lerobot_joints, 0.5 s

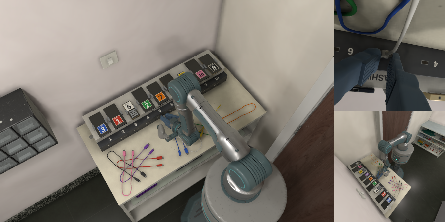R joints -2 75 120 -4 -77 7, 588 41 845, 87 11 -48, -6 99 12, 14. Torso joints 346. Base. Camera -120 429 2403, 42 -24 -88, -55 -84 -3
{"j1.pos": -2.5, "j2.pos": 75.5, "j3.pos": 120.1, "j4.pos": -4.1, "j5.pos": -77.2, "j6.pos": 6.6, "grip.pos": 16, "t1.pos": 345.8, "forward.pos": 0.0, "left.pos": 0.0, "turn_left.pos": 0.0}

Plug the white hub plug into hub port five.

{"j1.pos": -1.1, "j2.pos": 75.4, "j3.pos": 117.8, "j4.pos": -7.1, "j5.pos": -75.3, "j6.pos": 9.1, "grip.pos": 0, "t1.pos": 345.7, "forward.pos": 0.1, "left.pos": -0.2, "turn_left.pos": 0.0}
